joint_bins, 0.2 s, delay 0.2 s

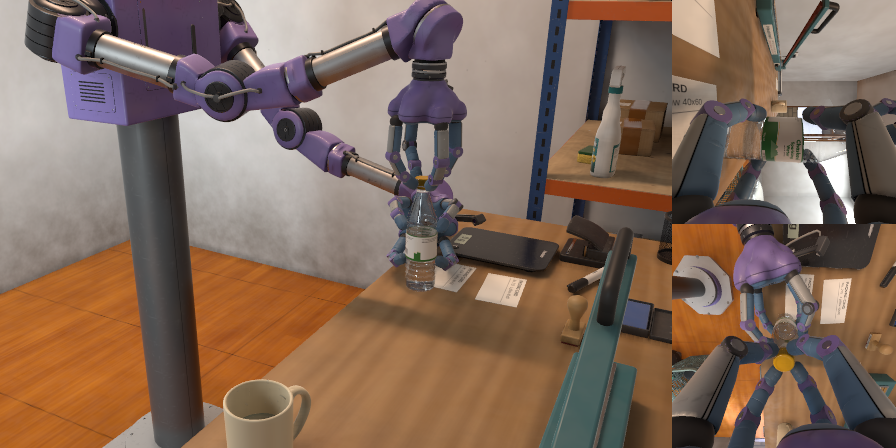R joints 67 -14 45 55 -149 116, 759 -95 215, 0 0 -100, 71 -70 0, 27, tips 0 -24 178, 24 -5 178, 3 23 178, -22 5 177. L joints 41 -8 36 -115 80 -81, 762 -93 90, 28 -96 -2, 68 18 71, 77, tips 0 49 177, 48 2 178, 0 -48 177, -50 0 177. Camera 1124 -1132 530, -44 83 -35, 88 47 0

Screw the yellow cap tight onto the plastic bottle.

128 128 128 128 128 128 45 128 128 128 128 128 128 128 128 128 128 128 128 128 128 128 128 128 128 81 128 128 128 128 128 128 128 128 128 128 128 128
